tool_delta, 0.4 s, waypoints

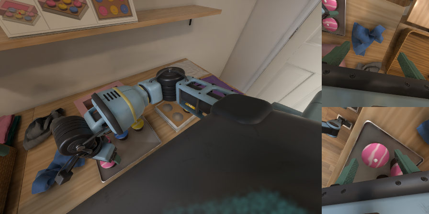R -209 448 115, -1 100 0, -98 -1 18, 84. L -416 253 47, 0 100 0, -81 0 -58, 110. Base. Head -35 50. Camera 509, 0 77 64, 100 0 0

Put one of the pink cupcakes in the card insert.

R500500521500500499500 L500500500500500501500 B500500500
